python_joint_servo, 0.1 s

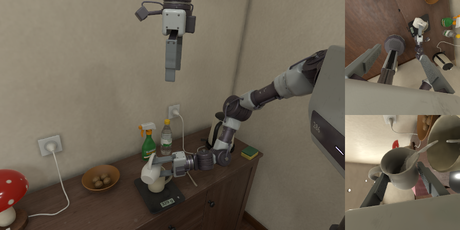R joints 42 38 -116 75 65 -15 -32, 596 -198 171, 94 33 -9, -3 -19 -98, 71. L joints 150 -16 -146 73 -16 74 -159, 511 -66 620, 0 0 -100, 0 -100 0, 104. Torso joints 921. Camera 443 465 754, 11 -89 -44, -99 -14 5
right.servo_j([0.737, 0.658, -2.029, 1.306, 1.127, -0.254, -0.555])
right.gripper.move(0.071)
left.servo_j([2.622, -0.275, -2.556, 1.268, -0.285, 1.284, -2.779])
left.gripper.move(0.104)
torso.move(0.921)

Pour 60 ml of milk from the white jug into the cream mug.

right.servo_j([0.713, 0.651, -2.005, 1.273, 1.150, -0.214, -0.486])
right.gripper.move(0.056)
left.servo_j([2.623, -0.274, -2.556, 1.269, -0.285, 1.284, -2.779])
